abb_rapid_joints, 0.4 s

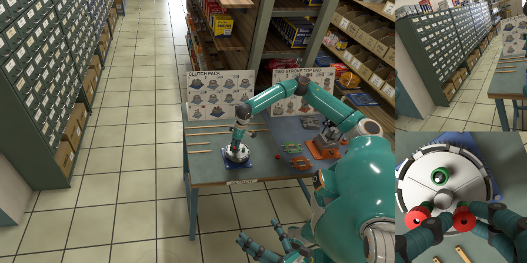R joints 106 54 -96 85 106 -75 -40, 529 -170 107, 2 0 -100, -1 100 0, 15, tips 0 -16 145, 12 16 146, -12 17 146. L joints -6 52 53 137 -77 53 -124, 361 335 337, 81 -58 -7, -56 -75 -36, 126, tips 0 75 145, 12 -74 147, -12 -74 147. Torso joints 478. Base. Camera 445 679 1011, 23 -68 -70, -93 -36 4
T_ROB_R: MoveAbsJ [105.9,53.6,-96.0,85.4,105.6,-74.8,-40.3], vmax, fine, tool0;
T_ROB_R: g_MoveTo 14.9;
T_ROB_R: Set_thumb [0.0,-15.6,144.8];
T_ROB_R: Set_index [11.5,15.9,145.7];
T_ROB_R: Set_middle [-11.5,16.8,146.2];
T_ROB_L: MoveAbsJ [-6.4,51.8,52.9,137.3,-76.6,53.2,-124.0], vmax, fine, tool0;
T_ROB_L: g_MoveTo 126.1;
T_ROB_L: Set_thumb [0.0,75.1,145.4];
T_ROB_L: Set_index [11.5,-74.1,146.5];
T_ROB_L: Set_middle [-11.5,-74.1,146.5];
Set_torso [477.6];
Set_base [0.0,0.0,0.0];

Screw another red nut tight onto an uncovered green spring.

T_ROB_R: MoveAbsJ [108.6,53.5,-99.9,86.4,107.4,-72.6,11.4], vmax, fine, tool0;
T_ROB_R: g_MoveTo 0.2;
T_ROB_R: Set_thumb [0.0,-9.7,142.8];
T_ROB_R: Set_index [11.5,12.9,144.7];
T_ROB_R: Set_middle [-11.5,10.4,144.3];
T_ROB_L: MoveAbsJ [-6.3,51.9,53.0,137.4,-76.5,53.2,-123.9], vmax, fine, tool0;
Set_base [0.1,0.1,0.0];
